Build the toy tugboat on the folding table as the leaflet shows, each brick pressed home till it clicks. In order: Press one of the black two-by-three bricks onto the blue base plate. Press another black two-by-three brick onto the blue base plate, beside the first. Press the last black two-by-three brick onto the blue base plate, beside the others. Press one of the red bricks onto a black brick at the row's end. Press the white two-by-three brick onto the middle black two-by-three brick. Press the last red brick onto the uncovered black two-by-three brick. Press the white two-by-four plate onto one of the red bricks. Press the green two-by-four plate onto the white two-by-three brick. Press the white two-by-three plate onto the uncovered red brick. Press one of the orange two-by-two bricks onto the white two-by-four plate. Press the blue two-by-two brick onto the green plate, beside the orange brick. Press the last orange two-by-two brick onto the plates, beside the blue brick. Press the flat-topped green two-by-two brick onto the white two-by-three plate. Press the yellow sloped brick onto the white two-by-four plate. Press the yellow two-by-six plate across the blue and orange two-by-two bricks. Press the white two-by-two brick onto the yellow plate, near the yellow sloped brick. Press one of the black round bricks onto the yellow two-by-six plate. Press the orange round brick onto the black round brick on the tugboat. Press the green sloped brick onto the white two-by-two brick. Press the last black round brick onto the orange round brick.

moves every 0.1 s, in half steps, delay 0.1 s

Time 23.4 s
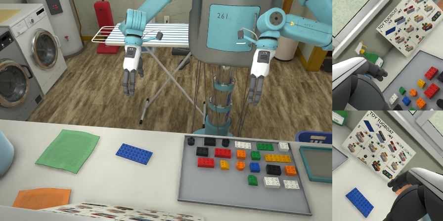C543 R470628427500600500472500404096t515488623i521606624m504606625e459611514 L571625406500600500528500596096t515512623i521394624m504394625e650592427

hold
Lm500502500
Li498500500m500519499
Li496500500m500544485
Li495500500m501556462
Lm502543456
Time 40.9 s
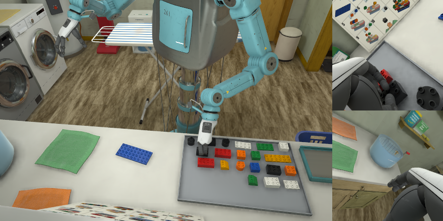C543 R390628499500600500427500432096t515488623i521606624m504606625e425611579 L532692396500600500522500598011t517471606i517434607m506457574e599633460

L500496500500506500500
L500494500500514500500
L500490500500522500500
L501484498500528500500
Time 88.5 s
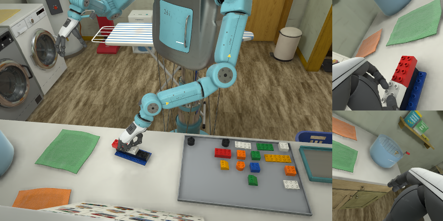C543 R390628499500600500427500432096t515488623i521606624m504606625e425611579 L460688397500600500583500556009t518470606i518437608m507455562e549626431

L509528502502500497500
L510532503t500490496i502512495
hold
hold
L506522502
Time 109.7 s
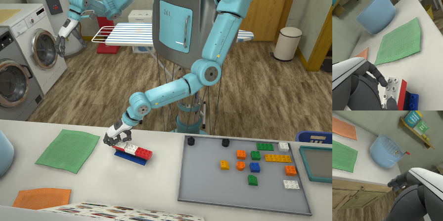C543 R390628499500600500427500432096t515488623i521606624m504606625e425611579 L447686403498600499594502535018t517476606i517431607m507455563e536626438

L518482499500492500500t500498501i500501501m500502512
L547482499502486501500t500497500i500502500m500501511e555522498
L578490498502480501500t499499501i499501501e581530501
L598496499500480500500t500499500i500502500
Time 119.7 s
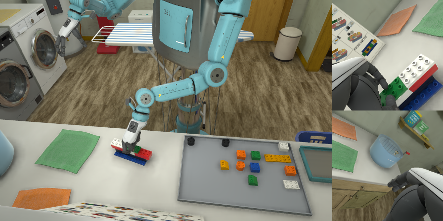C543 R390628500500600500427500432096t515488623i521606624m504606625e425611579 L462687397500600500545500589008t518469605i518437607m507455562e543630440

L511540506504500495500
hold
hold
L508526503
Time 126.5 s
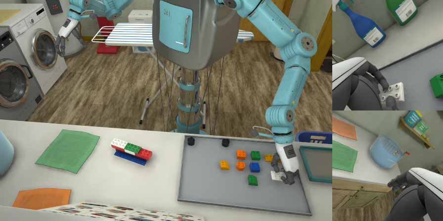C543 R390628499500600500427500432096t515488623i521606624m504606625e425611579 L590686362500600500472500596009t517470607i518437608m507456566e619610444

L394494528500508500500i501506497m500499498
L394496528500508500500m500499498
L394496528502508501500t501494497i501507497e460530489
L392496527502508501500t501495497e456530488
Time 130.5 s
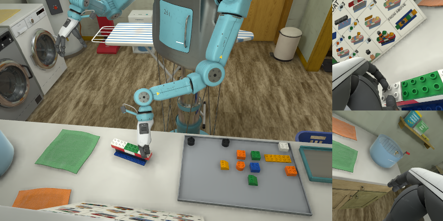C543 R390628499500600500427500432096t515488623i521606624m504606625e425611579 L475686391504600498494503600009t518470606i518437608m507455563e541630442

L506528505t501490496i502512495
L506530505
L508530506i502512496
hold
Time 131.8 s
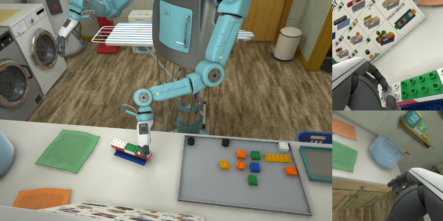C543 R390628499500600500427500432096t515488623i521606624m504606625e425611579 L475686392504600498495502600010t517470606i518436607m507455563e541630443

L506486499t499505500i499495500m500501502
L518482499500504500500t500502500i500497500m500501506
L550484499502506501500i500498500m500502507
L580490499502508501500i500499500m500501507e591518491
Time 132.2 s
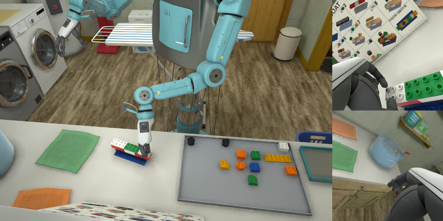C543 R390628499500600500427500432096t515488623i521606624m504606625e425611579 L478683391504600498497502600015t517474606i517433607m507457566e547632442

L601496498502508501500m500500506e611514492
L608500499502508501500e616508495
L611502499502508501500
L611502499500508500500
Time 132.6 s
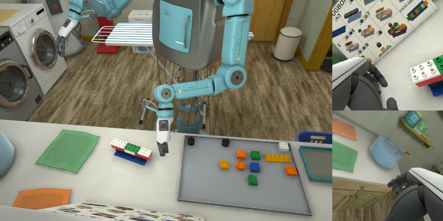C543 R390628499500600500427500432096t515488623i521606624m504606625e425611579 L499683391502600498503501600015t517474606i517432607m507457573e571634441

L612504497500508500500
L611504496502508501500m500500501
L612504497503508500500
L611504499503506500500e608446502
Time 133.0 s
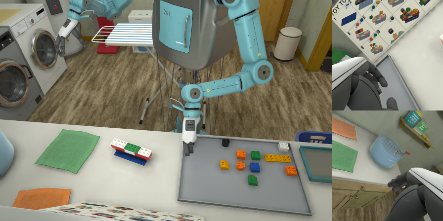C543 R390628499500600500427500432096t515488623i521606624m504606625e425611579 L522683391502600499509501600015t517474606i517432607m507457574e596628442

L611504499500506500500
L609502497500508500500
L611502499502508501500
L611504499502508501500
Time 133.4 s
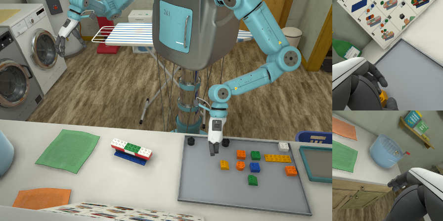C543 R390628499500600500427500432096t515488623i521606624m504606625e425611579 L546684390501600499514500599015t517474606i517432607m507457574e616613443

L604504498502508501500
L594504498500508500500
L571502500500506500500
L546502500e519468505
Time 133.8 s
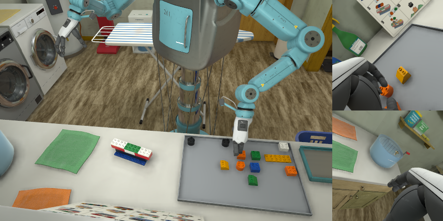C543 R390628499500600500427500432096t515488623i521606624m504606625e425611579 L567684390500600500520500598015t517474606i517432607m507457574e628599447

L521502499e508482499
Le501496498
hold
L502500501
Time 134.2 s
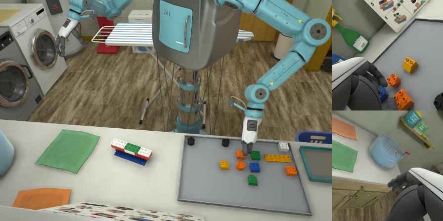C543 R390628499500600500427500432096t515488623i521606624m504606625e425611579 L571684390500600500521500598015t517474606i517432607m507457574e629597447

L500500500500502500500
L500500500
hold
hold
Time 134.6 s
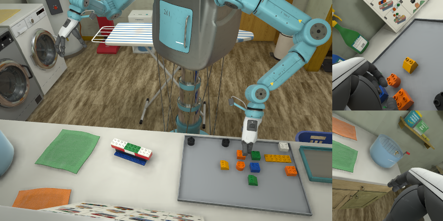C543 R390628499500600500427500432096t515488623i521606624m504606625e425611579 L571684390500600500522500598015t517474606i517432607m507457574e629597447

hold
L499512502
L499526502
L500534500500498500500
L502534501
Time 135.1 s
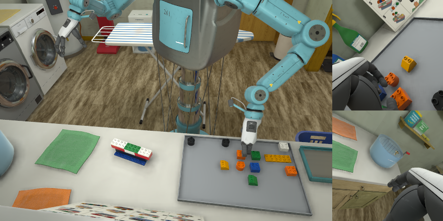C543 R390628499500600500427500432096t515488623i521606624m504606625e425611579 L571688390500600500521500598015t517474606i517432607m507457574e627601448

L502528501
L500518500t500497500i500502500
L500510500t500495500i500505500
L500506500
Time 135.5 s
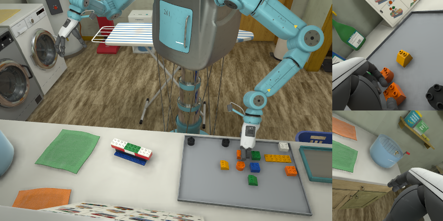C543 R390628499500600500427500432096t515488623i521606624m504606625e425611579 L571693390500600500521500598013t517473606i517433607m507457574e626604449

L500502500i500505500
Lt500503500i501504501
Li501504501
Li501505500
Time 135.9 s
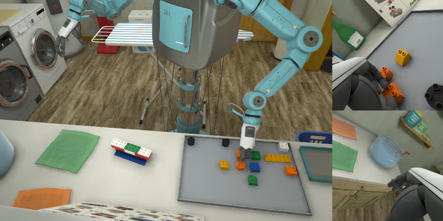C543 R390628499500600500427500432096t515488623i521606624m504606625e425611579 L571693390500600500521500598009t518471606i518438608m507457574e626604449

Lt500498499i500501499
Lt500493498i500504497m500500497
Lt501490496i501507495
L500494500t501491496m500500497
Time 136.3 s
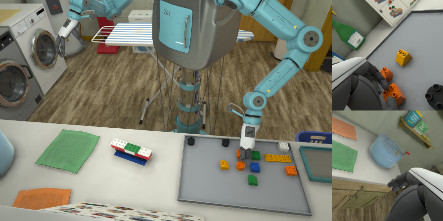C543 R390628499500600500427500432096t515488623i521606624m504606625e425611579 L571693390500600500521500598008t517471606i518439607m507457573e626604449

L501480498t501493497m500500497
L484462500i502508496m500500497
L456450504500502500500m500500497
L428452507500504500500t500493496m500500497e485498468
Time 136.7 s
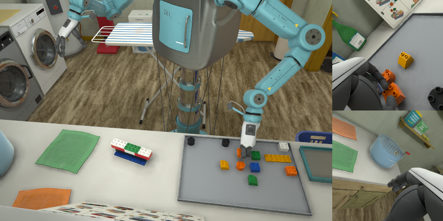C543 R390628499500600500427500432096t515488623i521606624m504606625e425611579 L568688391500600500521500598007t518470607i518438608m507457569e627601447

L405470507500506500500m500500497
L391486508500508500500i501509495m500500497
L387492510500508500500m500500497
L387490510500508500500
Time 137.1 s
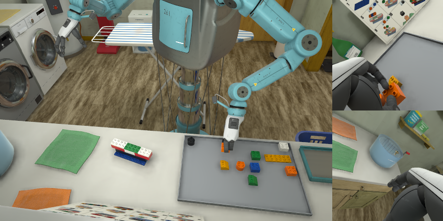C543 R390628499500600500427500432096t515488623i521606624m504606625e425611579 L548682392500600500525500597007t518470607i518438608m507457566e617610441

L387490510502506501500
L387492510502506501500m500499499
L387492510500508500500
L387492510500508500500t499494496i502508496m500499499
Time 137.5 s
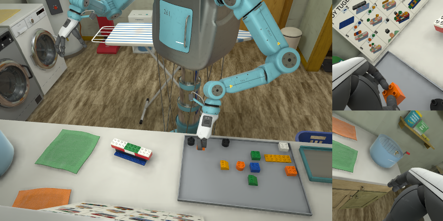C543 R390628499500600500427500432096t515488623i521606624m504606625e425611579 L525680394500600500530500595008t518470607i518438608m507456564e599623438

L387492510500508500500t499497498i501505498m500499499
L387492510499508502500t499498498i501504498
L387494510499508502500e401522490
L389496511500506500500
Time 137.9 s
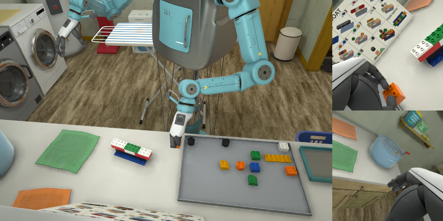C543 R390628499500600500427500432096t515488623i521606624m504606625e425611579 L501679397500600500535500594008t518470607i518438608m507455563e578630437

L389496511502506501500i501505498
L387498510502508501500t499497497i501506497
L389498508499508502500t498496497i501507496
L393498509499508502500t498495497i501508496
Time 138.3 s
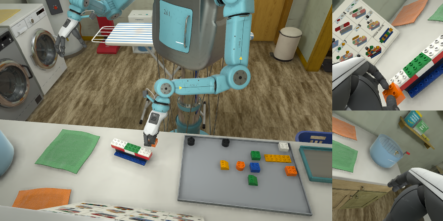C543 R390628499500600500427500432096t515488623i521606624m504606625e425611579 L477678399501600501540499592008t518470607i518438608m507455563e556631437

L397500510499506502500t499494496
L416500510500506500500t499493496i502509495
L442498505
L470498502499504502500
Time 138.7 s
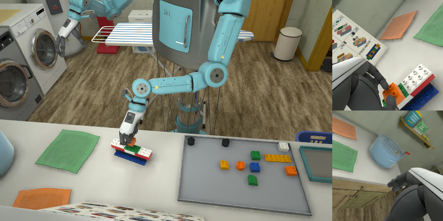C543 R390628499500600500427500432096t515488623i521606624m504606625e425611579 L457678401501600500544499590008t518469607i518438608m507455563e539627439

L489500501
hold
hold
hold
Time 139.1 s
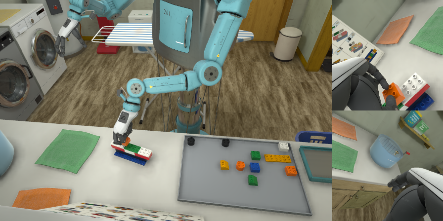C543 R390628499500600500427500432096t515488623i521606624m504606625e425611579 L455678401500600500546500589008t518469607i518438608m507455563e538627439

hold
L500504500502496501500
L498508499
L498510499
L501510496500498500500
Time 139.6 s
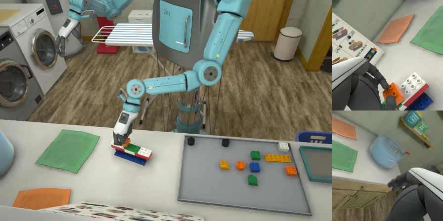C543 R390628499500600500427500432096t515488623i521606624m504606625e425611579 L454679401500600500544500590008t518469607i518438608m507455563e537627439

L501508496
L501504496
L500502497
L500504497
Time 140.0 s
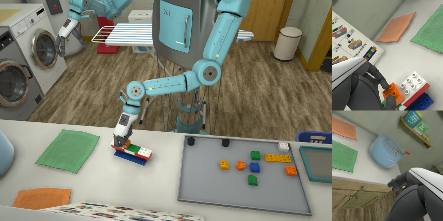C543 R390628499500600500427500432096t515488623i521606624m504606625e425611579 L455681400500600500543500590008t518469607i518438608m507455563e537627439

L501508498
L503512500
L504518501
L504522501501500498500
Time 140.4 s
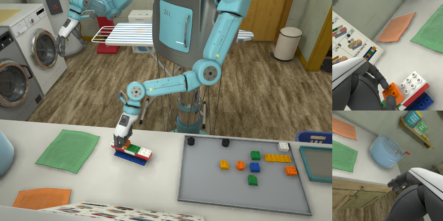C543 R390628499500600500427500432096t515488623i521606624m504606625e425611579 L455681400499600500543500590008t518469606i518438608m507455563e537627440

L506524502
L506524502501500496500
hold
Lt501493497
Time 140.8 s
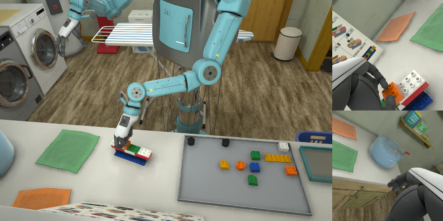C543 R390628500500600500427500432096t515488623i521606624m504606625e425611579 L455682400500600500543500590008t518469606i518437607m507455563e536627440

L506522502502500497500
hold
hold
L504514501
L503508500501500498500t500494498i501508498
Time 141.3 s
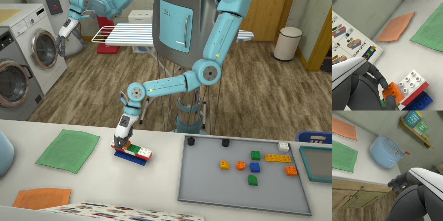C543 R390628499500600500427500432096t515488623i521606624m504606625e425611579 L455682400500600500544500590008t518469606i518437607m507455563e537627440

L502502501t500498499i500503499
L500498500500498500500t500501500i500499500
L500498500t500502500
L500494500t500503501i500497500
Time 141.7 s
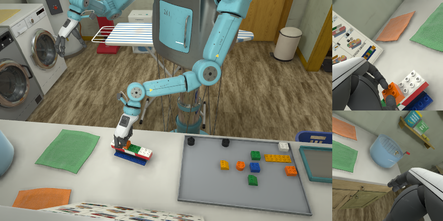C543 R390628499500600500427500432096t515488623i521606624m504606625e425611579 L455682400500600501543500590009t518470606i518437607m507455563e537627440

L506486499t500504500i500496500m500501502
L517480495m500501505e521502486
L546482490i499498500m500500506e548510482
L575488486500498500500t499501500i499499501m500500506e574516484
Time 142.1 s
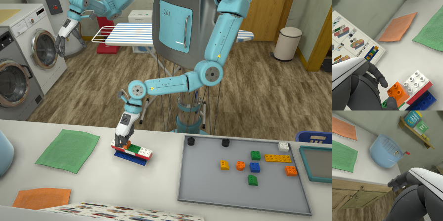C543 R390628499500600500427500432096t515488623i521606624m504606625e425611579 L459678399500600500543500590014t518474606i518433607m507456567e542628438

L595494481500494500500i499499501m499500506e590518487
L603500480500492500500m499501505e594512488
L606502479500492500500
L607502478501492498500m500500502
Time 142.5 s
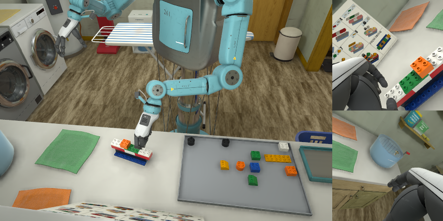C543 R390628499500600500427500432096t515488623i521606624m504606625e425611579 L480678395499600500538500592015t517474606i517432608m506457573e562631435

L607502478501492498500
L607504478500492500500
L607506478500492500500
L607508478501492498500
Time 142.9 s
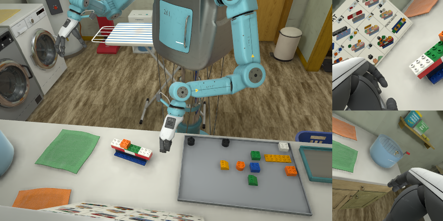C543 R390628499500600500427500432096t515488623i521606624m504606625e425611579 L503678390499600500533500594015t517474606i517432608m506456574e582629435

L606508479500492497500e590468500
L606508479500492500500e587460500
L606508479500492500500e584456503
L607510478500492500500e577452505
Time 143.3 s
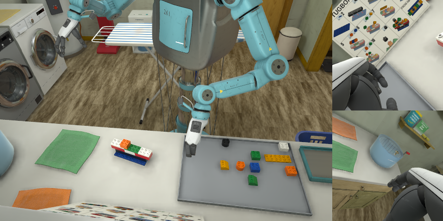C543 R390628499500600500427500432096t515488623i521606624m504606625e425611579 L525680386499600500528500596015t517474606i517432608m506456574e601621435

L606510479500492500500
L607508478501490498500
L607508478500490497500
L607508478498492499500
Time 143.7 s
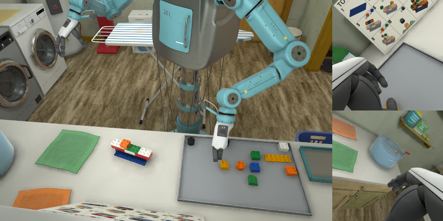C543 R390628499500600500427500432096t515488623i521606624m504606625e425611579 L548682381500600501521500598015t517474606i517432608m506456574e615610437

L606510479500492500500
L606510479500492500500
L600508480500492497500
L591506483500492497500e527464511
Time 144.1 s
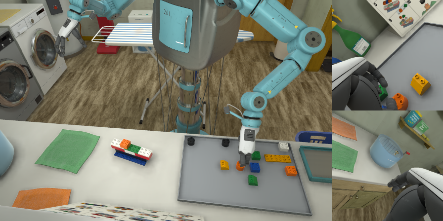C543 R390628499500600500427500432096t515488623i521606624m504606625e425611579 L570684377500600500516500599015t517474606i517432608m506456574e624600441

L567506487500492500500e518474507
L542504492
L518502497
hold
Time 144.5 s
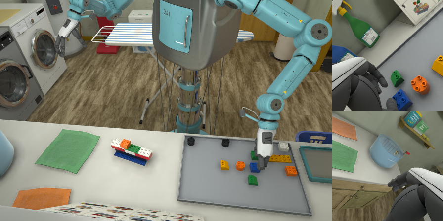C543 R390628499500600500427500432096t515488623i521606624m504606625e425611579 L580684375499600501512500599015t517474606i517432608m506456574e627596442

L501500498
hold
L500500500
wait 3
L500512500
L499526502
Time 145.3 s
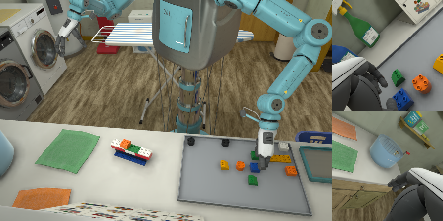C543 R390628499500600500427500432096t515488623i521606624m504606625e425611579 L580684375500600500512500599015t517474606i517432608m506456574e627597442

L499534502
L499534502
L499526502498500499500
L500516500t501497500i501503500
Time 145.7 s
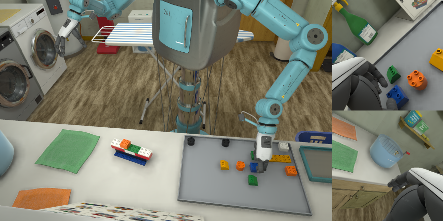C543 R390628499500600500427500432096t515488623i521606624m504606625e425611579 L580691375500600500512500599015t517474606i517432608m506456574e624602443

L500510500t501495500i501505500
L500506500i501505500
Li500505500
Lt500501500i500505500
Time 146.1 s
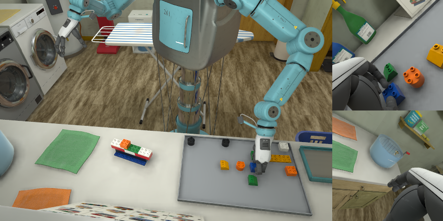C543 R390628499500600500427500432096t515488623i521606624m504606625e425611579 L580693375500600500512500599009t518470606i518437608m506456574e624603443

Lt499503500i500505500
Lt500499499i501503499
Lt500494498i501505497m500500497
Lt501490496i502507495
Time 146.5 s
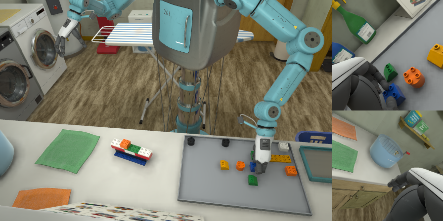C543 R390628499500600500427500432096t515488623i521606624m504606625e425611579 L580693375500600500512500599009t518472606i518439608m506456574e624603443

Lm500500497
L501494498t501490496i502511495m500500497
L498480499m500500497
L483462502m500500497
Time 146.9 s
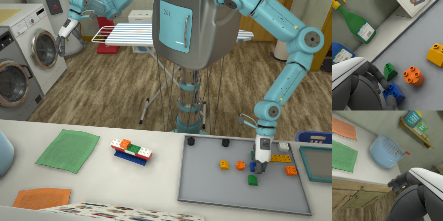C543 R390628499500600500427500432096t515488623i521606624m504606625e425611579 L580692375500600500512500599008t518470607i519438608m506456570e624602443

L458448508500502500500
L428450514500506500500m500500497e496486479
L402466517500508500500
L390480520500508500500
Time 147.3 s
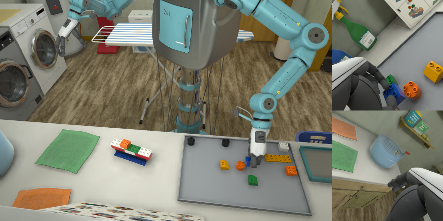C543 R390628499500600500427500432096t515488623i521606624m504606625e425611579 L569682377500600500515500599008t518470607i518439609m506456567e623600440

L387484520502510501500m500500497
L389486521502510501500
L389486521500510500500
L386486522500510500500t501490494m500499499
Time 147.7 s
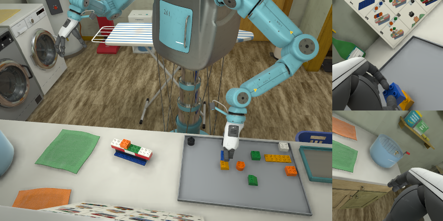C543 R390628499500600500427500432096t515488623i521606624m504606625e425611579 L546679381500600500521500598008t518470607i518439609m506456563e612611436

L386486522500510500500
L387488520502508501500
L387488520502508501500
L387486520499510502500
